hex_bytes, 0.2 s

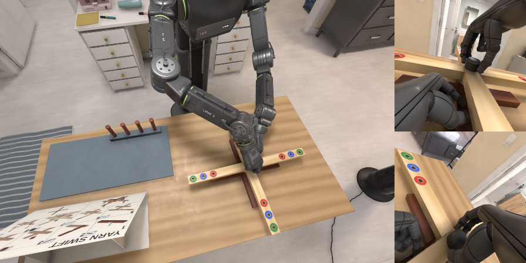R 209 675 233, -2 100 2, 61 3 -79, 32, tips 11 17 104, 20 62 105, 4 61 105, -8 33 52, -18 33 47. L 209 737 293, -73 57 -38, -46 0 89, 4, tips 13 -27 105, 13 -51 106, 5 -37 62, -8 -34 55, -18 -33 50. Base. Camera 767, 1 88 48, 100 -1 0

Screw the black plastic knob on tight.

7F580E7F67F07EC3F189D8008008008008008007FE81A80180080081A7FF800810800800800800800800EC0800800800800800800800800800800800800800800800800800800
